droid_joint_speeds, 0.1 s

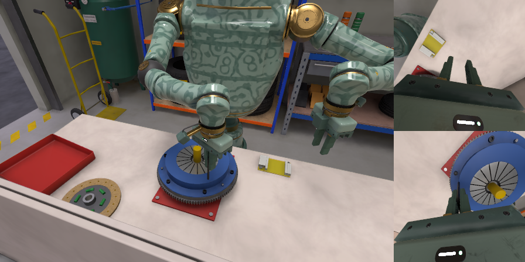R joints 69 -3 -71 67 99 -120 -46, 482 51 172, 1 0 -100, -49 -87 0, 6. L joints 29 70 -29 128 116 -123 27, 340 349 210, 0 1 -100, 87 49 0, 30. Torso joints 402. Base. Camera 925 170 642, -75 -27 -60, -33 94 -1

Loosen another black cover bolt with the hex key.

[0.04, 0.05, -0.23, 0.31, 0.11, 0.06, 1.91, 1.00, 0.00, 0.00, 0.00, 0.00, 0.00, 0.00, 0.01, 0.73, 0.000, 0.000, 0.000, 0.00]
